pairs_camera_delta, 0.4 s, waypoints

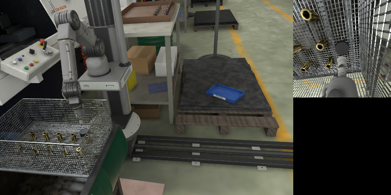R -340 130 1207, 10 85 51, 13 -52 84, 40. Base. Camera 1246, -9 -85 -51

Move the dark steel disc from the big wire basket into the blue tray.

position x=+4 y=+50 z=+30
